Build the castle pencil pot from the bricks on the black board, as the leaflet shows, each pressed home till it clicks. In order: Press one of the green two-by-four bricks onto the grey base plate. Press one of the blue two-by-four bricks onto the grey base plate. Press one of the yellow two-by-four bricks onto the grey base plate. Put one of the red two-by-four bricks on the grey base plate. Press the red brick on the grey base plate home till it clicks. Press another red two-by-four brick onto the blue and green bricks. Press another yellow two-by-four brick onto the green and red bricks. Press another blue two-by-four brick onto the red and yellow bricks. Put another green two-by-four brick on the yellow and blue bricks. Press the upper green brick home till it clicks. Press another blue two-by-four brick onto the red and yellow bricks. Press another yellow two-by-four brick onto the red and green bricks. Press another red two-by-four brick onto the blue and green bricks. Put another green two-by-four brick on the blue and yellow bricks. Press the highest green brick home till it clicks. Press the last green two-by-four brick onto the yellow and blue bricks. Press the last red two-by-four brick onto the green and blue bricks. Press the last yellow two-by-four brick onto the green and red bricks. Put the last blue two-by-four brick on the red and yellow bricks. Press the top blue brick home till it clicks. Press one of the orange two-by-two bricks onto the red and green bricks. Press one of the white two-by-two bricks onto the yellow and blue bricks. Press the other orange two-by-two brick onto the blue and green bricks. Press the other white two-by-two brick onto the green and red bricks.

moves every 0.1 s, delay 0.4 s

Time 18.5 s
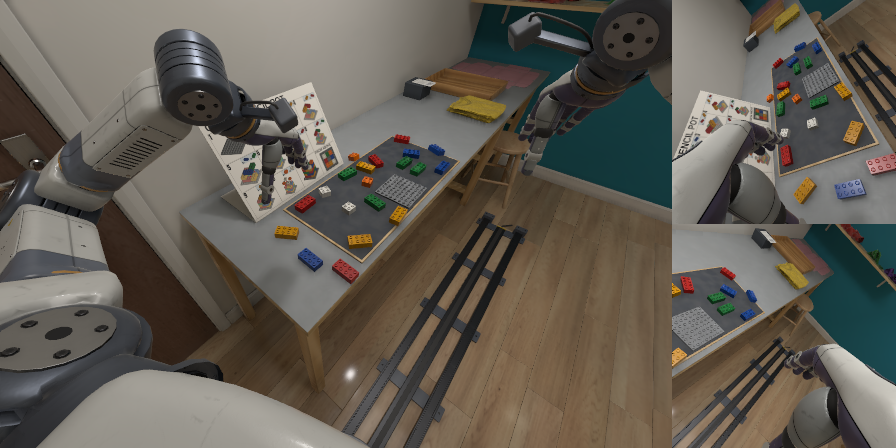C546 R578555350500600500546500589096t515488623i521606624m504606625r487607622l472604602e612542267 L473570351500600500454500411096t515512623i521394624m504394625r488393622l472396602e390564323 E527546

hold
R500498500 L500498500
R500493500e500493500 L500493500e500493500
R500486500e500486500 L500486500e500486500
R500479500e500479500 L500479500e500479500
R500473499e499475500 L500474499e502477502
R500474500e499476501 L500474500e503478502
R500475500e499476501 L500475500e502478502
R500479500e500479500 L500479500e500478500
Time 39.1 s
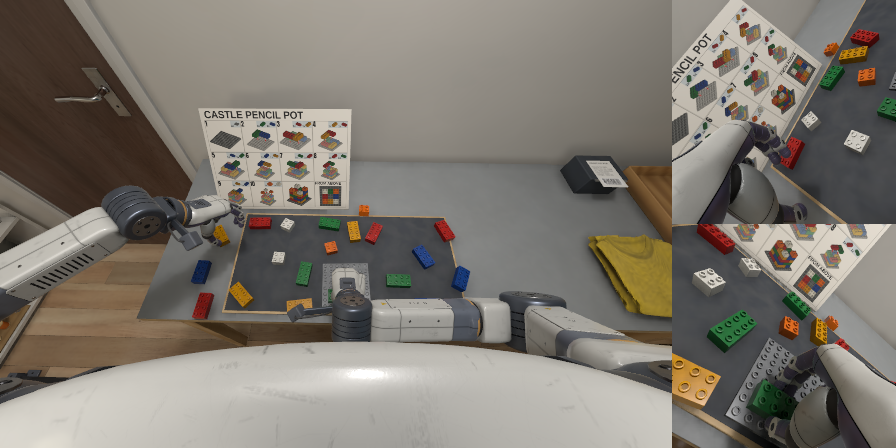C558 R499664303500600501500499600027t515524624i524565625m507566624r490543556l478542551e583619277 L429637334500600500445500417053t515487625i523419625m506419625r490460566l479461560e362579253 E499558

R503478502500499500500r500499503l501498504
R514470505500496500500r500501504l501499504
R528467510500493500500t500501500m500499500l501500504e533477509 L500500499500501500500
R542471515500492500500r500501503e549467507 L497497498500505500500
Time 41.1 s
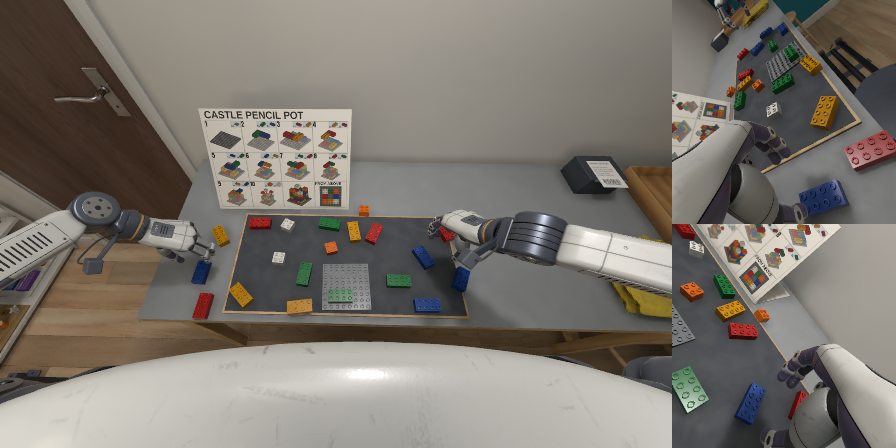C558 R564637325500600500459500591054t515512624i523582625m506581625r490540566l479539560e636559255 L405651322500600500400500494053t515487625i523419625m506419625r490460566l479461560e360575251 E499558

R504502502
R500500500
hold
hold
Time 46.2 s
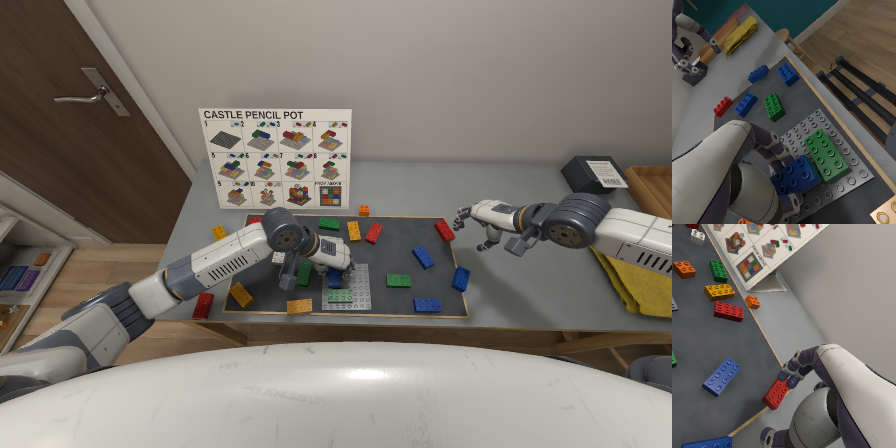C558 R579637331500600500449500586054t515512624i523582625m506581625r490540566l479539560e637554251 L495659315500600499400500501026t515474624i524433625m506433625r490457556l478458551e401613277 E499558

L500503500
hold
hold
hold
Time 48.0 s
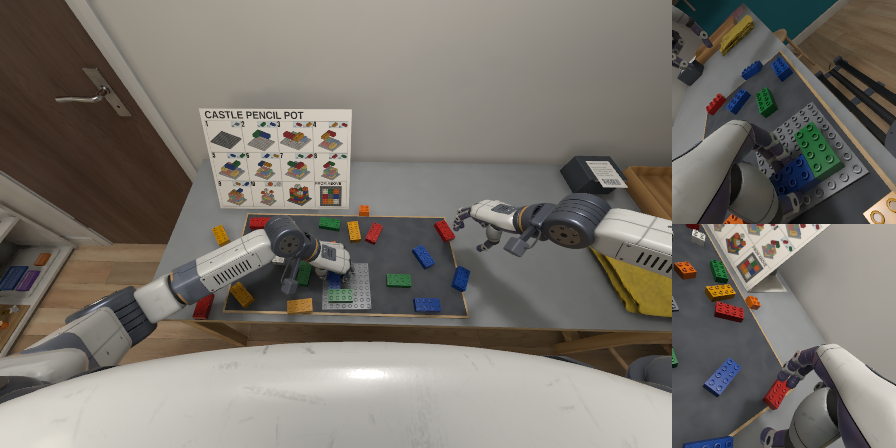C558 R579637331500600500449500586054t515512624i523582625m506581625r490540566l479539560e637554252 L496664315501600499400501502025t516475624i523435625m507435624r490457556l478458551e402614277 E499558

L499500499t500504500i500496500m500496500
Lt500509499i500489500m500490500r500501502l500501501
L499497499t500513500i500484500m500484500r501503503l501502505
L500489500t499508500i500490500m499489501r500501505l500501504
L499480500500503500500r500501503l501502504
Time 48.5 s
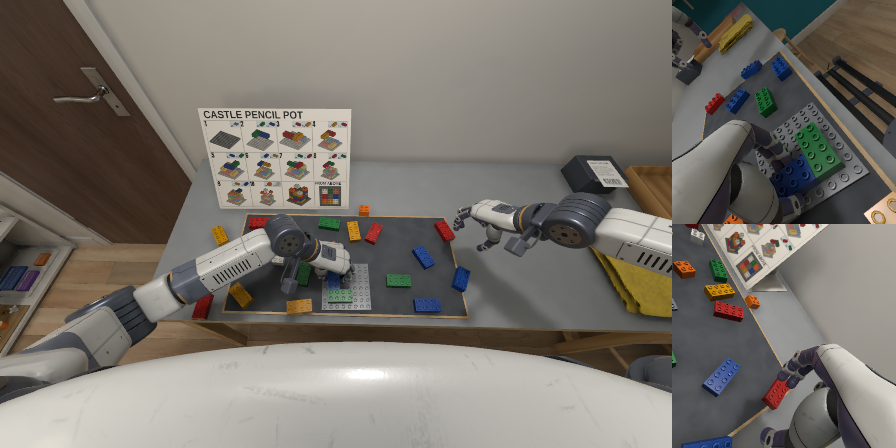C558 R579637330500600500449500586054t515512624i523582625m506581625r490540566l479539560e636554251 L495664314500600499400500502030t516477624i523433625m507433624r490457556l478458551e402614276 E499558

L495478496500512500500r500499504l501501504
L490483492500522500500r500499504l501500504
L486489488500529499500
L484492488500531499500r500500502
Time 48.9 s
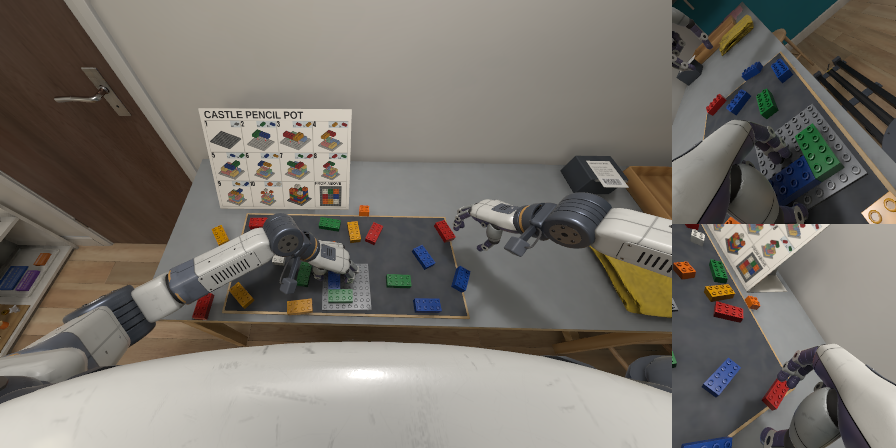C558 R579637331500600500449500586054t515512624i523582625m506581625r490540566l479539560e637554251 L495662314501600499400501502055t515488624i523418625m507418625r490459560l478460555e401614276 E499558

L483494486500531500500r500501501l500500501
L482495486500531500500
L482496485500531500500r500501501
L482497485500532500500
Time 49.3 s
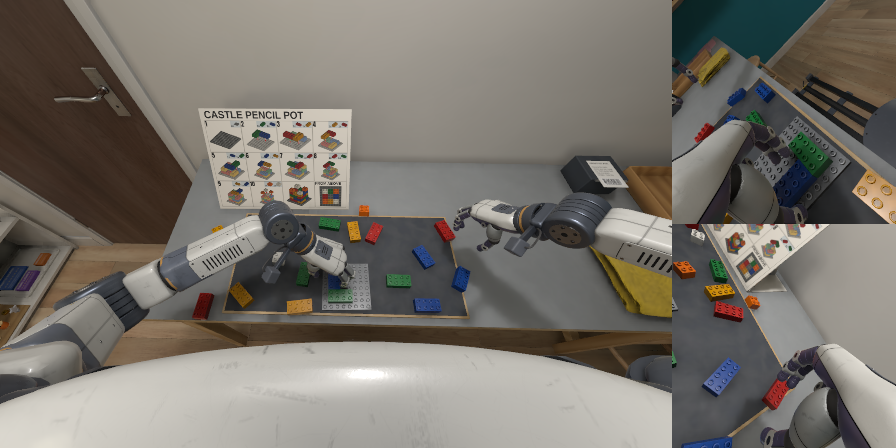C558 R579637331500600500449500586054t515512624i523582625m506581625r490540566l479539560e637554251 L491655311501600499405501530055t515489624i523418625m506418625r490458564l479461559e399610281 E499558

L482499485500531500500
L483500486500531501500
L483501486500531501500
L484502486500531501500
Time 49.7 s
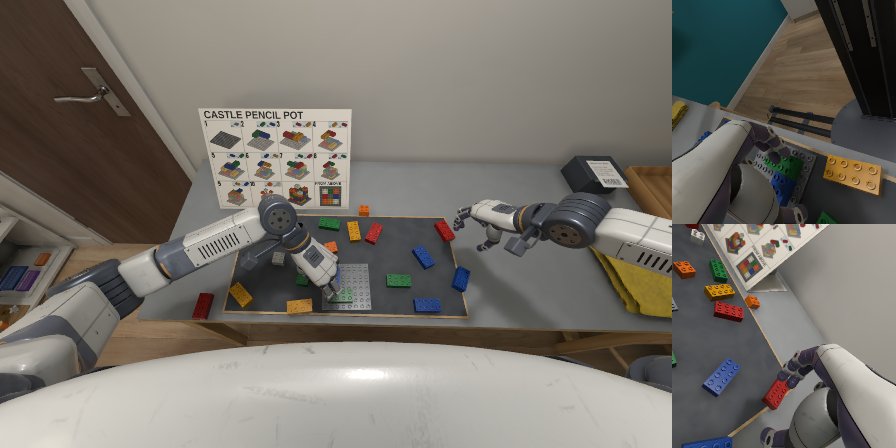C558 R579637331500600500449500586054t515512624i523582625m506581625r490540566l479539560e637554251 L484653305501600500425501566055t515489624i523418625m506418625r490459565l479461560e398606285 E499558

L485504487500529500500
L487505490500526500500
L491506493500520500500
L495507496500513501500
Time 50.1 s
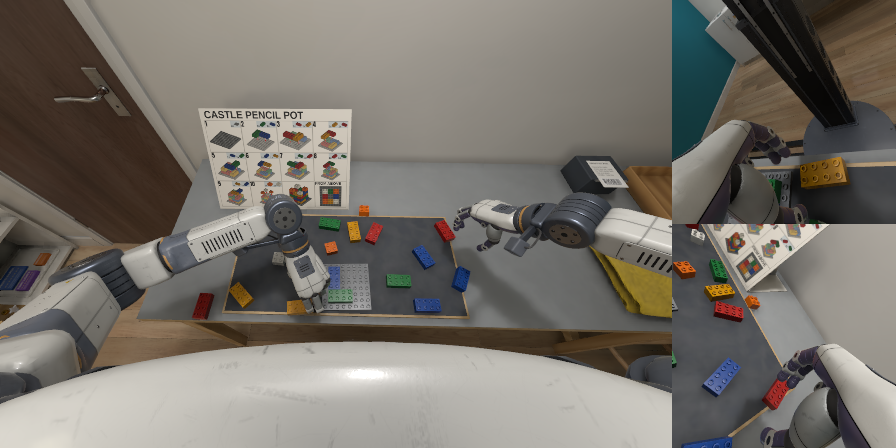C558 R579637331500600500449500586054t515512624i523582625m506581625r490540566l479539560e637554251 L478653300500600500458500591055t515489624i523418625m506418625r490460566l479461560e398603289 E499558

L498505498
L499502499500502500500
hold
hold
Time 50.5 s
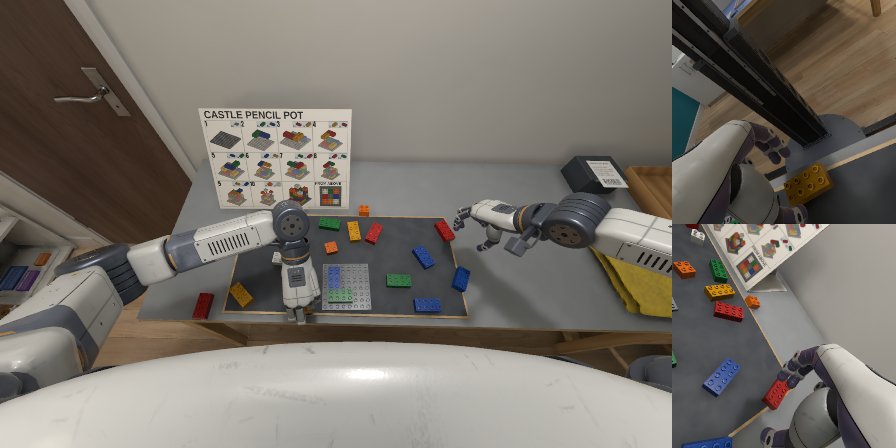C558 R579637331500600500449500586054t515512624i523582625m506581625r490540566l479539560e637554251 L473655296501600500489500599055t515489624i523418625m506418625r490460566l479461560e400602291 E499558

hold
L501510500500498501500t500494500i501505500m500505500
L501520501499496501500
L501523500i500505500m500505500
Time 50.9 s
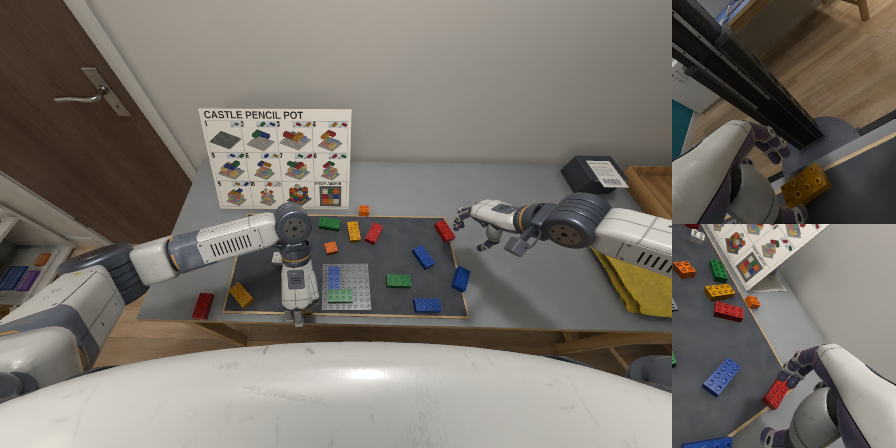C558 R579637331500600500449500586054t515512624i523582625m506581625r490540566l479539560e637554251 L473656296500600500492500600055t515489624i523418625m506418625r490460566l479461560e401602291 E499558

L500517500t500496500i500505500m500505500
L500511499t500496500m500505500
L500506500i500504500m500505500
L500503501t500497500i500504500m500505500
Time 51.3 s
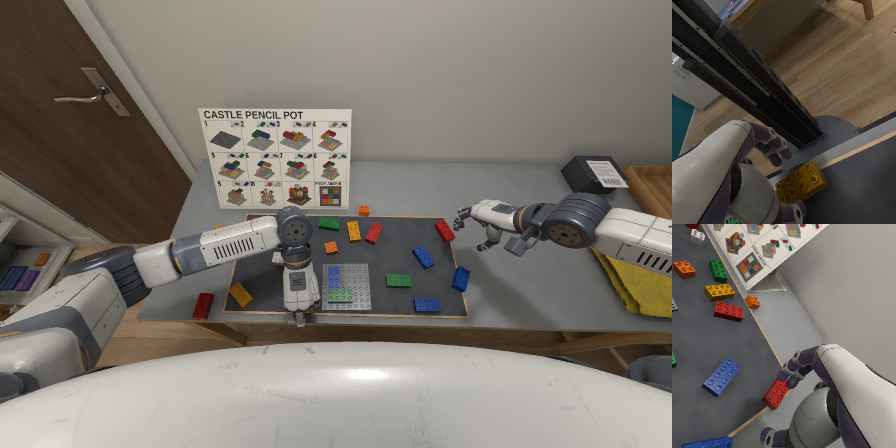C558 R579637331500600500449500586054t515512624i523582625m506581625r490540566l479539560e637554251 L473661296499600499489500599046t515484624i524423625m506423625r490460566l479461560e401603291 E499558

L500502501t500497500i500504500m500505500
L500501500t500497500i500504500m500505500
Lt500497500i500504500m500505500
Lt500496500i500504500m501500500
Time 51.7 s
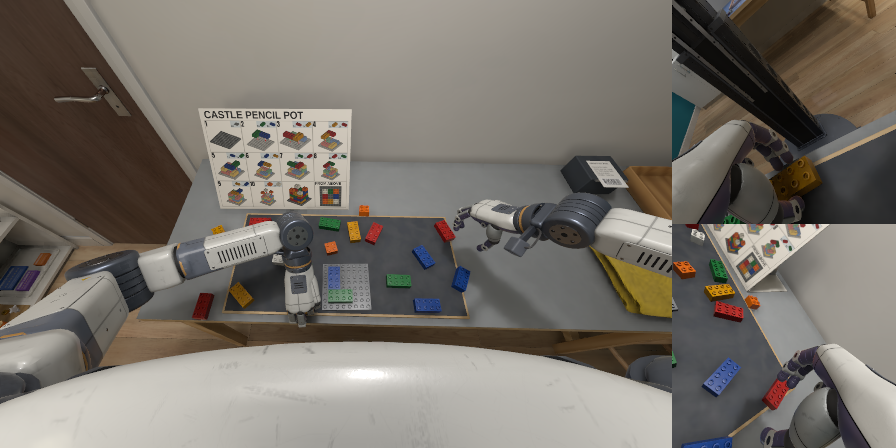C558 R579637331500600500449500586054t515512624i523582625m506581625r490540566l479539560e637554251 L473665296500600499489501599036t515480624i524428625m506429625r490460566l479461560e402605290 E499558

L500499500t500501500i500504500
L500493500t500496500i499501500m500503499
L501485501t501487497i499505498m499508497r500500498l500500498
L508477506t502478494i499508497m499511496r500500497l501500497
L517474511500502500500t502477493i499510497m499511496r500500497
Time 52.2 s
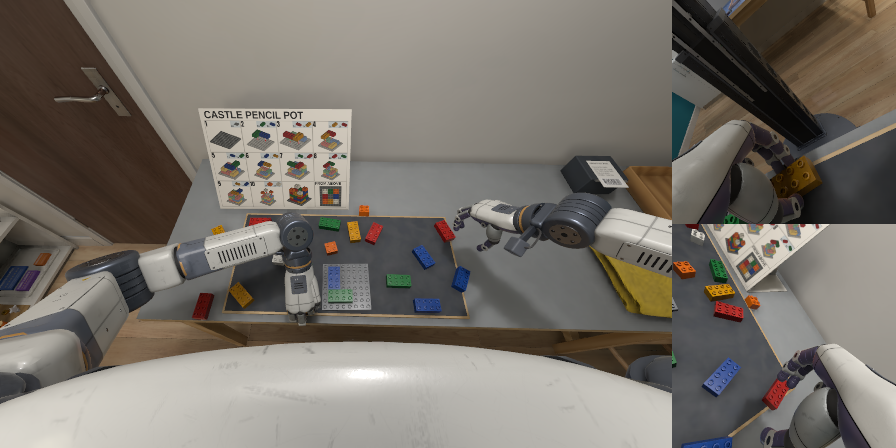C558 R579637331500600500449500586054t515512624i523582625m506581625r490540566l479539560e637554251 L473665296500600499489501599029t515478624i524433625m506433626r490460566l479461560e402605290 E499558

L530477519500503500500m499512496r500500497l501499497
L539482526500504500500r500500497
L545489529500503500500i498511497m500512496r500500497l500500498
L546493530500504500500t501479494r500500497l500500498e550492526
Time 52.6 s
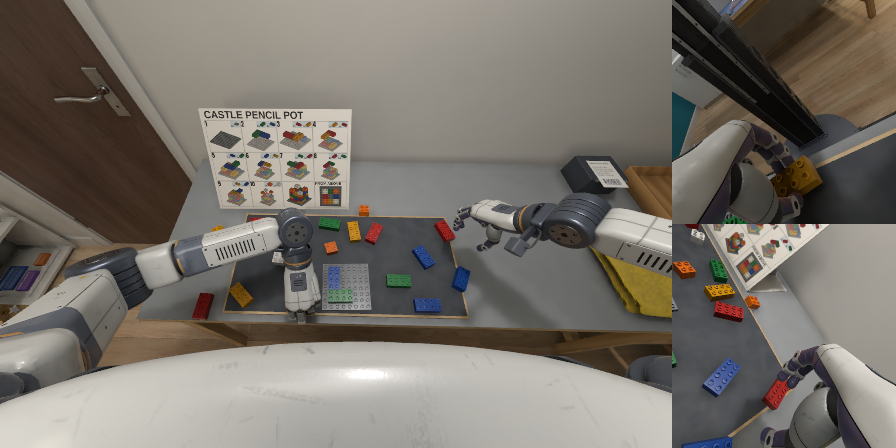C558 R579637331500600500449500586054t515512624i523582625m506581625r490540566l479539560e637554251 L474660297500600500489500599027t515476624i524434625m506435625r490459564l479461558e402604291 E499558

L547497530501504500500e551483528
L545500529501504500500r500499497l500499498e550480525
L537505524501503500500
L527510518
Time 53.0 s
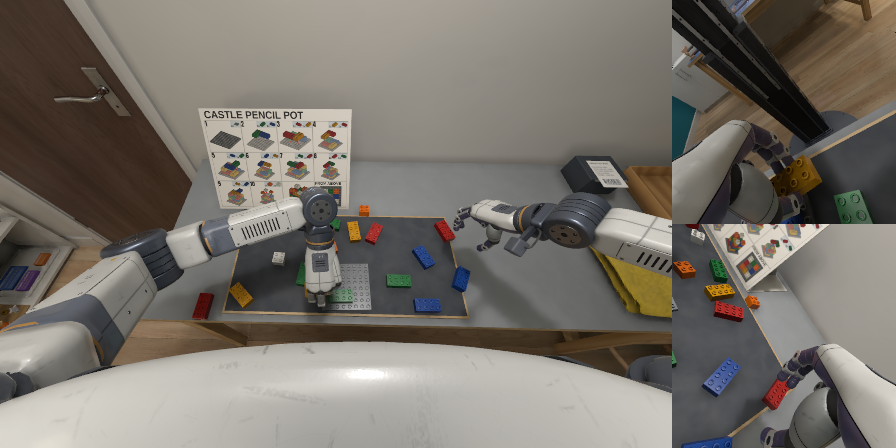C558 R579637330500600500449500586054t515512624i523582625m506581625r490540566l479539560e637554251 L487653305500600499493501600026t515475624i523434625m506435625r490460560l479460555e416602300 E499558

L514510510501502499500i499510497r499499499l500499499
L505509504501501499500
hold
hold
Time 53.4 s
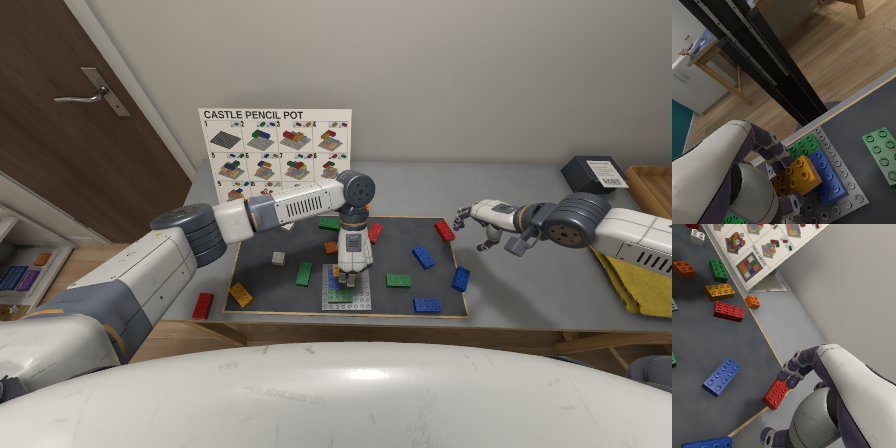C558 R579637331500600500449500586054t515512624i523582625m506581625r490540566l479539560e637554251 L504653316499600500498500600026t515476624i523434625m507435625r490459557l479459552e435596309 E499558

hold
L500503499500502499500
L500506498499504499500
L500511498499504499500
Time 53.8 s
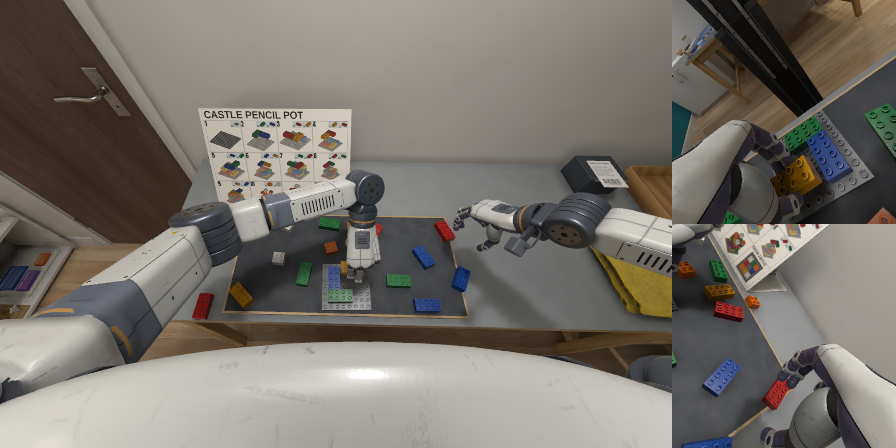C558 R579637331500600500449500586054t515512624i523582625m506581625r490540566l479539560e637554251 L508656319500600500499500600026t515476624i523434625m507435625r490458556l478458552e441597309 E499558

L500512499
L498511500
L497508500
L497506500
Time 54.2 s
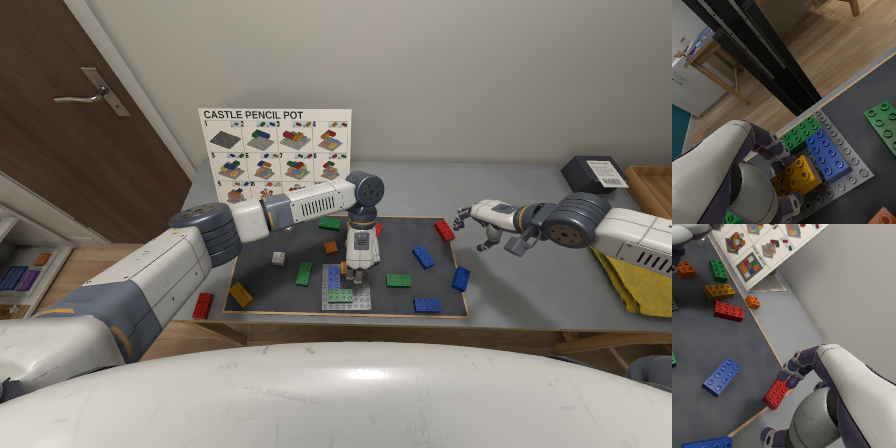C558 R579637331500600500449500586054t515512624i523582625m506581625r490540566l479539560e637554251 L508657318501600500502500600026t515476624i523434625m507435625r490458556l478458552e441597309 E499558

L499504500
L500503500
L500503500
hold
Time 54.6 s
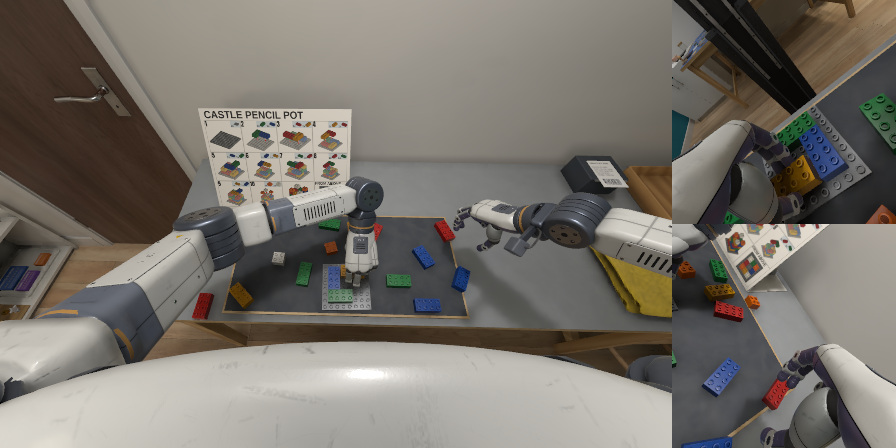C558 R579637331500600500449500586054t515512624i523582625m506581625r490540566l479539560e637554251 L507661318501600499504501600026t515476624i523434625m507435625r490458556l478458552e441598308 E499558

hold
Lt500479494m499512495r500499499l500500499
hold
L500501500
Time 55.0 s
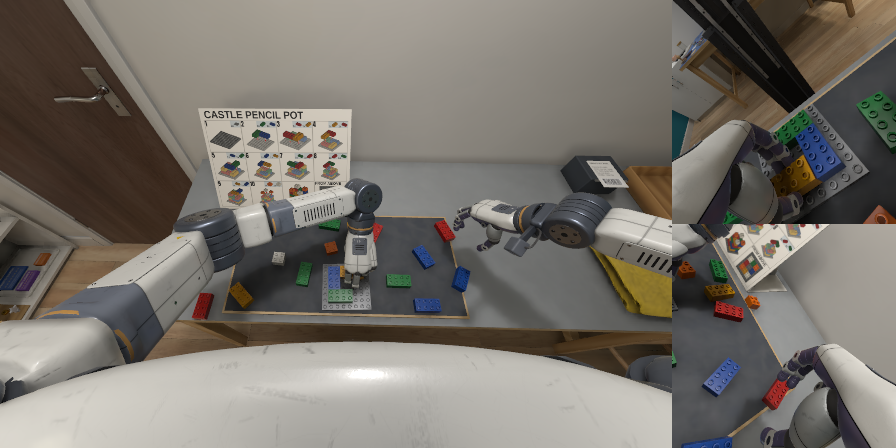C558 R579637331500600500449500586054t515512624i523582625m506581625r490540566l479539560e637554251 L507662318501600499503501600026t515475624i523434625m507435625r490458556l478458552e442599307 E499558

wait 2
L500505500t502468488i499515495m499517492r500500501
L500509500t503460483i498519493m499520490
L500513500t503459482i498520493m499521490
L500515500i497520493r500499500
L500516500t505459482
L501514500
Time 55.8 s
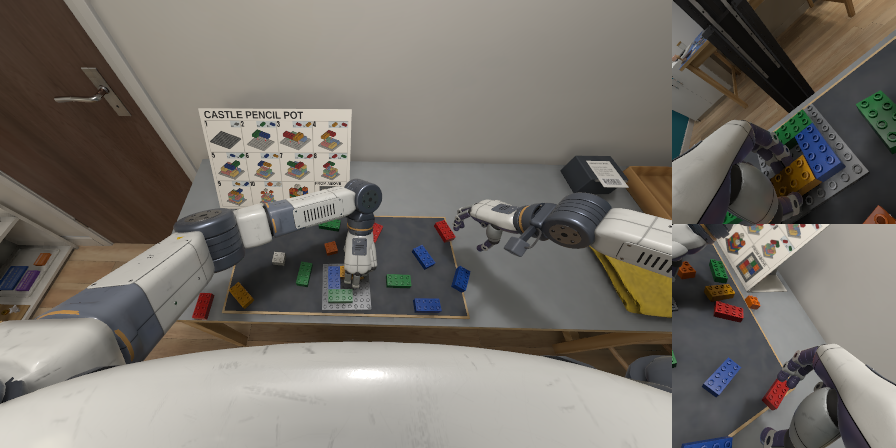C558 R579637331500600500449500586054t515512624i523582625m506581625r490540566l479539560e637554251 L507663318501600499503501600025t515475624i524435625m505435625r490457556l478458551e442599307 E499558

L501515500
hold
hold
hold
hold
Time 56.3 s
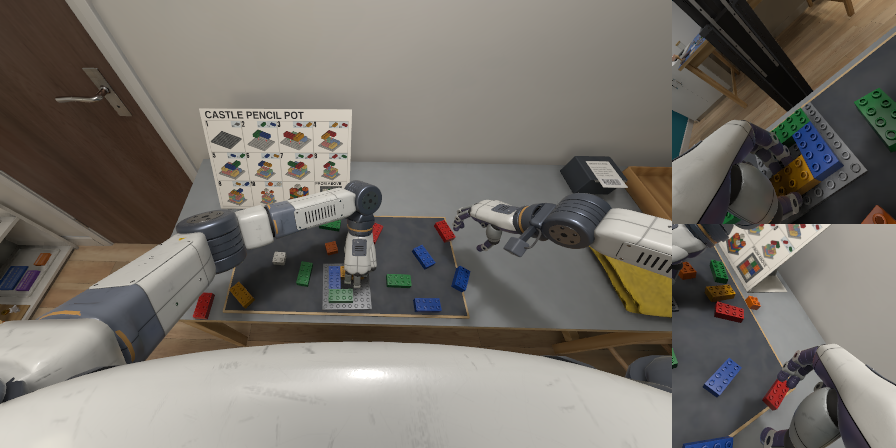C558 R579637331500600500449500586054t515512624i523582625m506581625r490540566l479539560e637554252 L507664319502600500504500600025t515475624i523435624m503436624r490457556l478458551e443599308 E499558

L500507500t502478493i499510497m501511496
L500501500t499500500i500501500m500501500
L501500501t500502500i500498500m500498500
L501500501t500503500i500496500m499496500
Lt500509499i500489500m500490500r500501502l500501501
L500497500t500512500i500483501m501483501r500502506l501503503
L500489501500499500500t500508501i500489501m502488501r500501504l500501504
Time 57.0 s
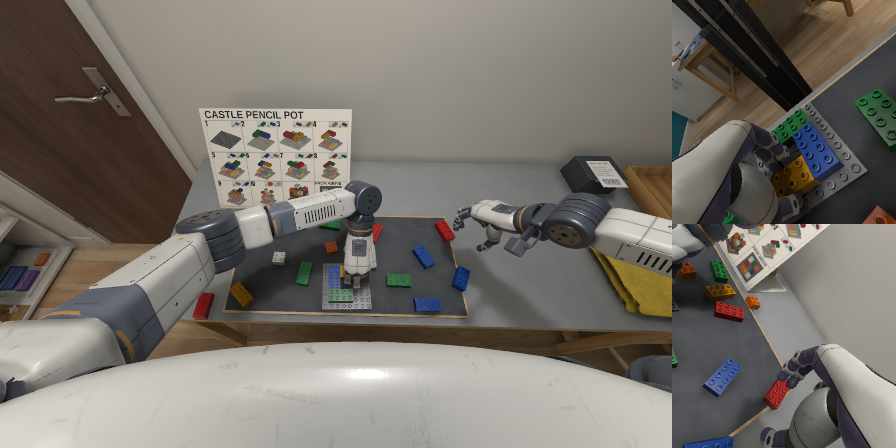C558 R579637331500600500449500586054t515512624i523582625m506581625r490540566l479539560e637554251 L507664318501600500504500600027t515477624i523435624m504436624r490457556l478458551e442599307 E499558

L502480504500496500500i501496500m502495500r500503504l501501503
L507478513500486500500t501499500m502500500r500501504l501500505
L513482523500476500500r500501504
L518488532500469501500t500499500r500500502l500500504
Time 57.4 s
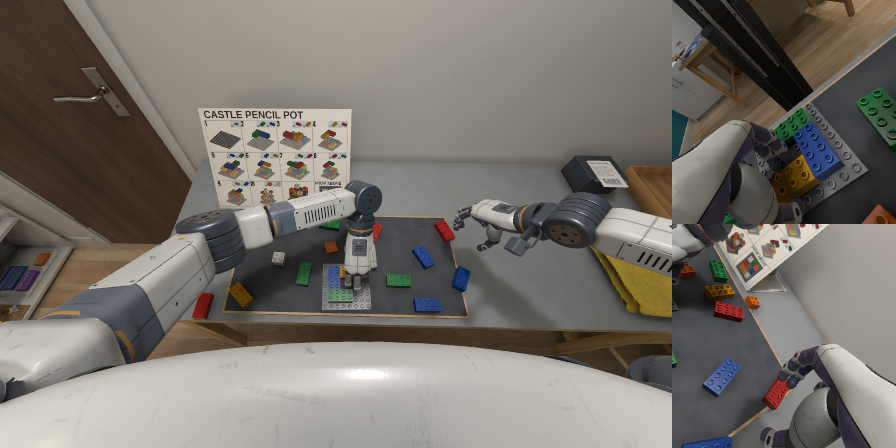C558 R579637331500600500449500586054t515512624i523582625m506581625r490540566l479539560e637554251 L507664318501600499504501600047t515485624i523423625m503424625r490458559l478460552e442599307 E499558

L521492536500468501500r500500502e510492505
L522495539500467500500r500500501e512491506
L522497539500468500500e512488507
L523499539500467500500e511484508
